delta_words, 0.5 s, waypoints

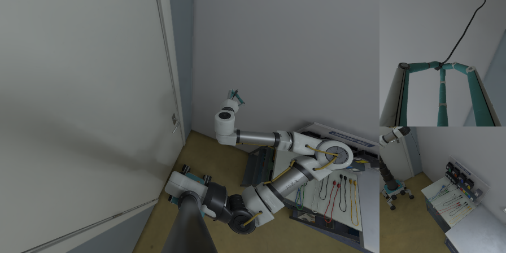R 249 581 472, 38 41 83, -91 0 41, 4, tips 0 -17 197, 2 3 198, -4 2 200. Base. Camera 1942, 0 91 42, 100 0 0

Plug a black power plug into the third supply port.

R away 1 tipaway 0 open 52t500531487i461475473m544475470 B413500501
